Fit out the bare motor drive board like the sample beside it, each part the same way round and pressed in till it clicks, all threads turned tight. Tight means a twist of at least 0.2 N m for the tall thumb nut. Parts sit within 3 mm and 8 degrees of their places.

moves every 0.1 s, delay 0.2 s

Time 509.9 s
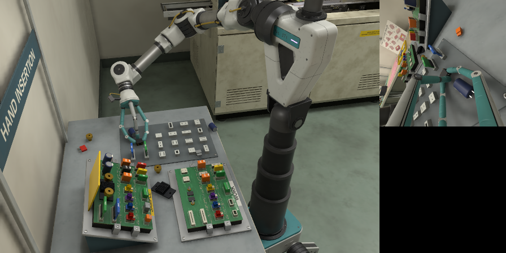C538 R448716511527557423481582554026t500519687i517509700m482510701e498641613

R501490499
hold
hold
hold
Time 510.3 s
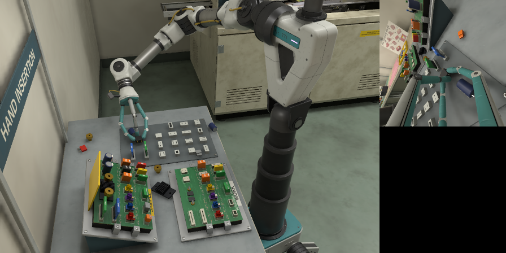C538 R447713511527557423481582554027t500519687i517509700m482510701e498638614

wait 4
R502481499
R504465498499498502500
R510461492498493511500
R519470486497487519500
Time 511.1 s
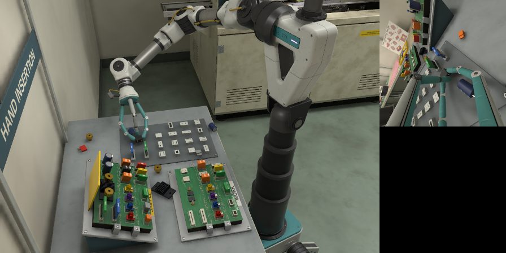C538 R448712511527557423481582554027t500519687i517509700m482510701e498638614

R525482481496482526500
R527489479495479529500
R528493478495478530500
R528494478495478530500
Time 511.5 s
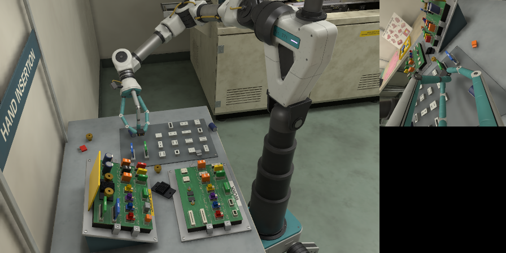C538 R452702508526559424462579549027t500519687i517509700m482510701e499632618

R528494478496477529500
R528494478496477529500
R528494478496476529500
R528494478496476529500
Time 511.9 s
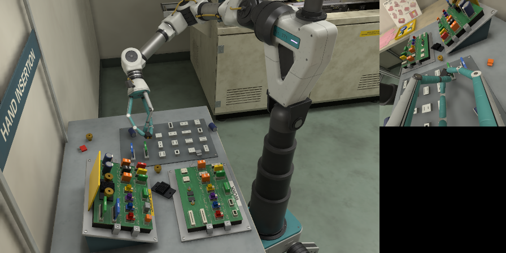C538 R459701502524563426432565534027t500519687i517509700m482510701e500630619

R528494478496476529500
R528494478497476528500
R528494478497475528500
R528494478498475527500
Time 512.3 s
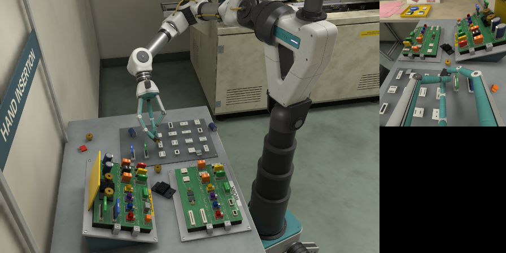C538 R468699495522568430407537507027t500519687i517509700m482510701e500630619

R528494478498474527500
R528494478498474527500e493504493
R528494478498474527500
R528495478498473526500
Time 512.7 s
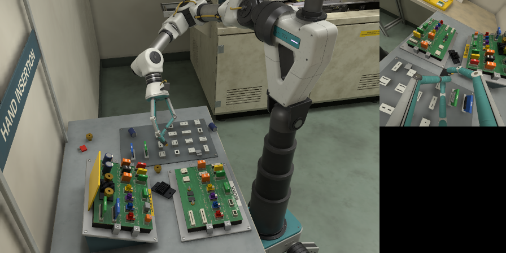C538 R477698489519572433402507480027t500519687i517509700m482510701e499632617

R528495478498473526500
R528495478499473525500
R528494478499473525500
R528494477499472525500
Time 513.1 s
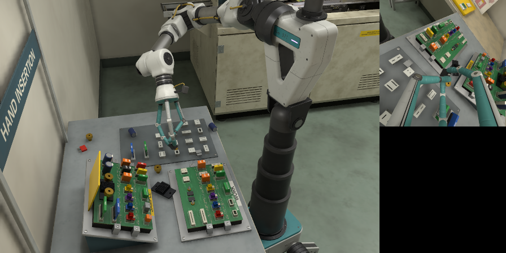C538 R485697482517575436415478452027t500519687i517509700m482510701e496635613

R528494478500472525500
R528494477500471525500
R528495478500471524500
R528495478500472523500e481508473
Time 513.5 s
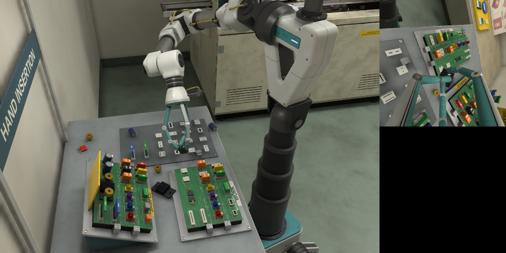C538 R494696475514579440442457431027t500519687i517509700m482510701e491640607

R525495480500474521500e474489474
R523495482501477518500e466469475
R519497485501480516500e464454475
R517508488501483513500e468454475
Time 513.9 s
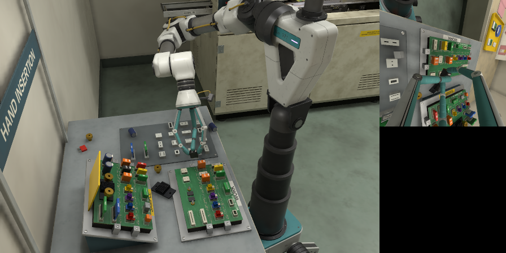C538 R502695469512582443479446418027t500519687i517509700m482510701e485643597

R514521490501485511500e475464477
R511531494501489507500e485481483
R506534497e494495491
R503526499e499502498
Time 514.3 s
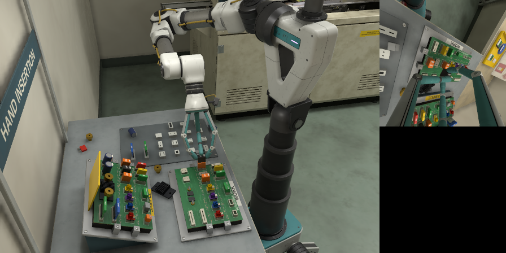C538 R507697465509583446505445417027t500519687i517509700m482510701e474630588

R502515500e501502502
hold
R502501500500500501500
hold
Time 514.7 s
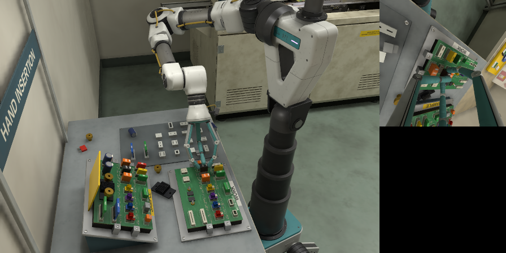C538 R509706464510584447511446417027t500519687i517509700m482510701e472629584

hold
hold
R501499499
hold
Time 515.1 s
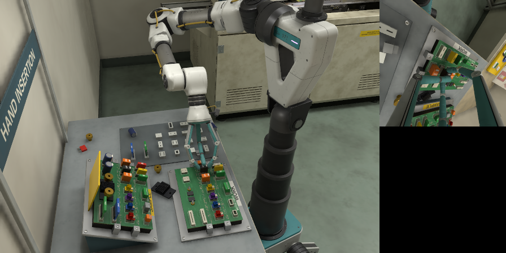C538 R509707464509584447512446417027t500519687i517509700m482510701e472630584

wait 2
R501500500
R501501500500501500500
R501502500
R502502500
R502502499
R502502499
R502502499
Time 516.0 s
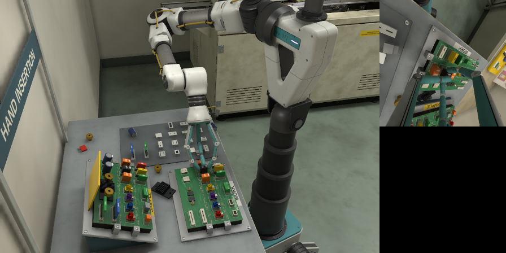C538 R508707464509584446511446417027t500519687i517509700m482510701e472630584

hold
R502502499
hold
R501503499
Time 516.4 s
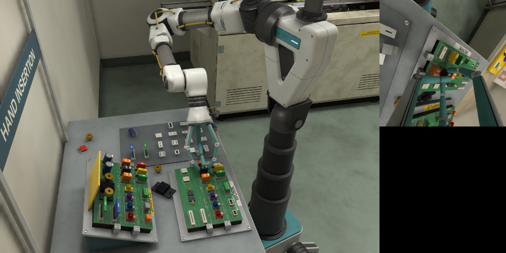C538 R509708464509584446511446417027t500519687i517510700m482511701e472630584

R501503499
R501504499
R501505500500500500500
R502506500
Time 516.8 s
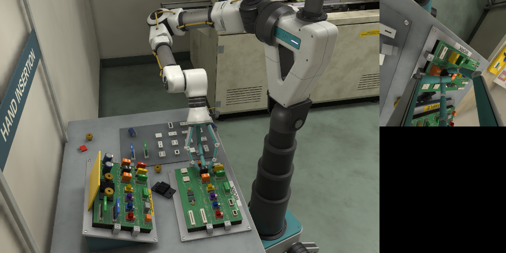C538 R508708464509584446511446417027t500519687i517511700m482512700e472631584

R502506500
hold
R501505500t500499501m503494499
R501504500t500497503m505490498
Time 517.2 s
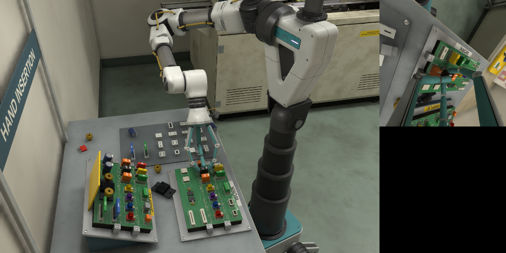C538 R509709464509583446511445417029t500520686i517512700m482513700e472631585

Rm506488497
Rt500494504i492496498m507490497
Rt500492505i493496498m509493497
Rt500490506i506504500m498499499
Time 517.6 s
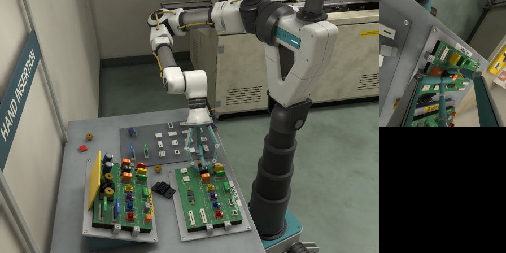C538 R509710464509583446511445417030t500522685i516512700m481509700e472631585

Rt500490506m496503499
Rm496504499
Rm496506500
Ri499499500m498503501
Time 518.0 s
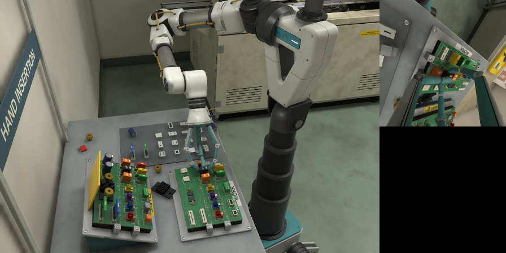C538 R509710464509583446511445417032t500522685i520515700m479506699e472631585

Rm500501501
Ri498499500m501499501
hold
Rt500490506
hold
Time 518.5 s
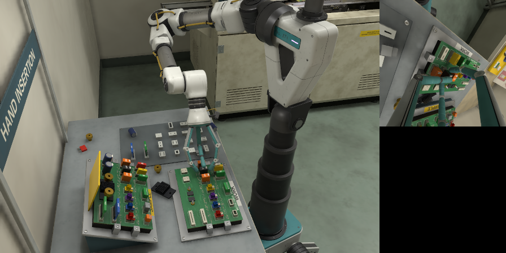C538 R509710464509583446511445417035t500522685i520515700m477510700e472631585

hold
R501504499t500487507
R501506499t500485508
R501507499t500483509
R501508500t500482510
R501508500t500481510
Rt500481511
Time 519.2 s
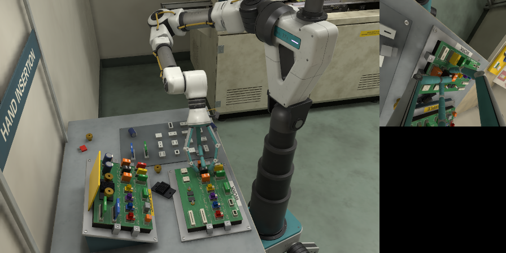C538 R509710464509583445511445417034t500520686i520515700m477510700e472631585

Rt500480511
Rt500483510
Rt500484509
Rt500485509
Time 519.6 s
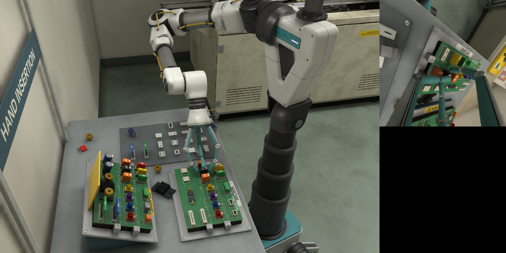C538 R509710464509583445511444418033t500518687i520515700m477510700e473632585

R501503499
R501498499t500486508
R501486500t500487507e499490504
R500471504502501499500t500489505e499480508
R500464508503506496500t500495501
R500469509504515490500t500507495i501499500m500501500
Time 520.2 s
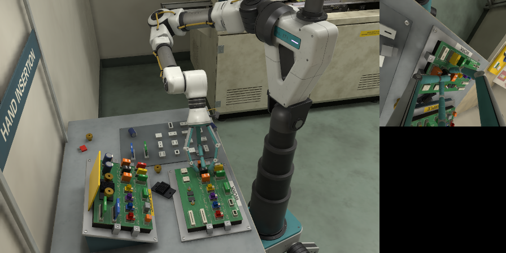C538 R509709464509583446511445417030t500515690i520515700m477510700e472631585

R501481508506523485500t500511494i502499500m500502500
R499492507508528482500m500503500
R499498506508530481500t500505498i502499500m500502499
R499500506509531481500
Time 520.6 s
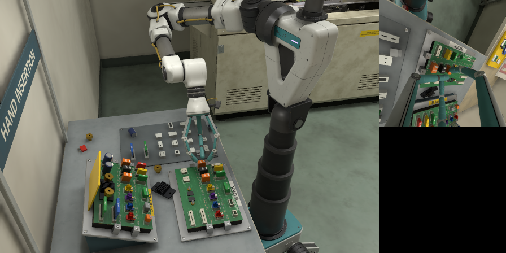C538 R508700467509585448496448415031t500515689i521514700m477511700e472626587

R500500505509532481500m500501500
R500500505509532481500
R499501505509532482500
R500501506509532483500
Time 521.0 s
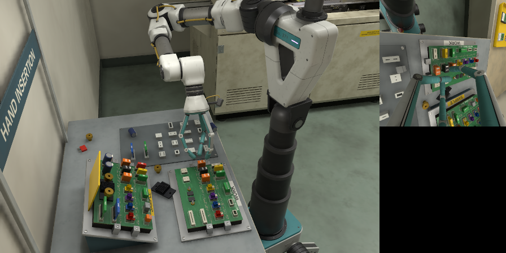C538 R507700469511588453457461418035t500519687i523513700m477513699e472627587

R499501506509532484500e501500501
R500501505509532484500e500499501
R500501505510533484500
R500501505510533484500
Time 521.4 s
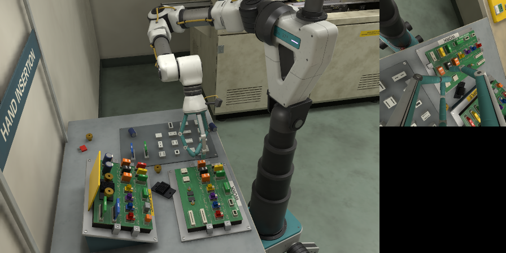C538 R507700471512590457428478434035t500519687i523513700m477513700e472628586

R499500506510533485500
R500501506510533486500
R499501506510533486500
R499501505510534487500
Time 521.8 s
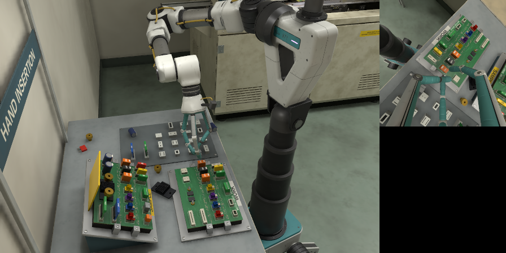C538 R506701474514592463406501467035t500519687i523513700m477513700e472628585

R499501505511534487500
R500501505511534487500
R500501506511534488500
R500500506511534489500
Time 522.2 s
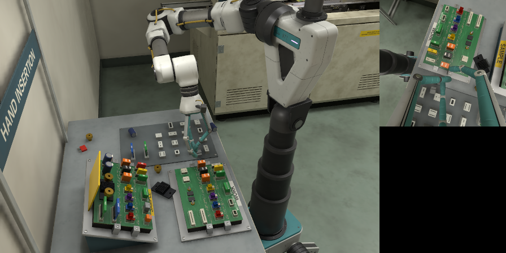C538 R506702476515594468402518504035t500519687i523513700m477513700e472629584

R500500506511534489500e499497500
R499500505511534490500e499498499
R499501505511534490500e500500499
R499501505511535491500e500500500
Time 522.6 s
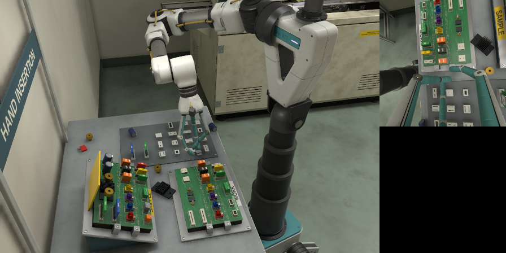C538 R505702479517595474414527543035t500519687i523513700m477513700e471630583

R500501506512535491500
R500501506512535491500
R500501505512535492500
R499501505512535493500
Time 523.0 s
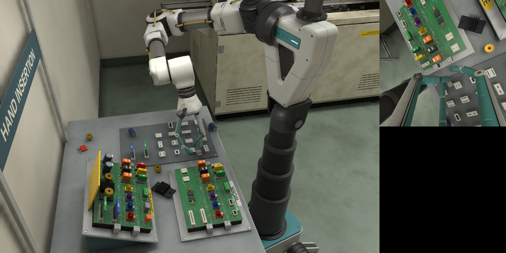C538 R505703481518596479439528575035t500519687i523513700m477513700e471630582

R499501505512535493500
R499501506512535493500
R500501506512535494500
R500501506513535495500
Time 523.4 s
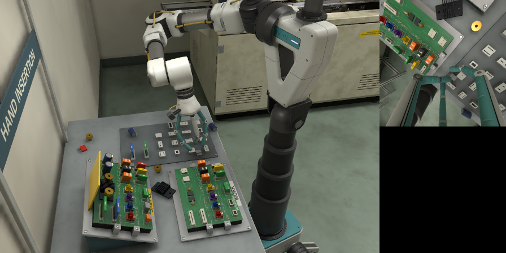C538 R504704483520597485475520595035t500519687i523513700m477513700e470631580

R500501505513535495500
R499501505513535495500
R499501505513535496500
R499501506513535497500e499498498
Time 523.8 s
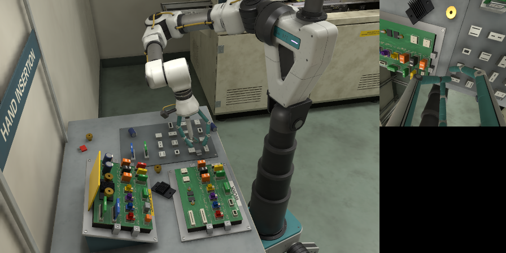C538 R504704486521597490514507599035t500520687i523513700m477513700e470632579

R500501505513535497500
R500501505514535498500
R500501506514535498500
R499501506514534498500
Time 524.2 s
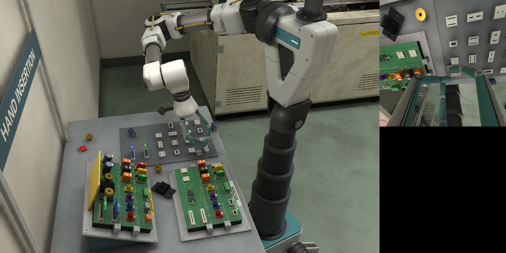C538 R503705488522597496551492586035t500519687i523513700m477513700e470632578

R499501506513533499500
R499501505512531500500
R500502504511529500500
R500504504511526500500
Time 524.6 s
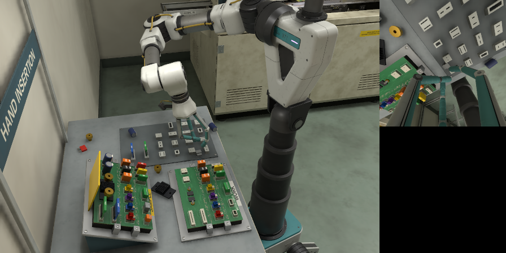C538 R502705490524597502578480559035t500519687i523513700m477513700e469633576

R501511503509521500500
R502521502
R503523501
R502517500501502501500
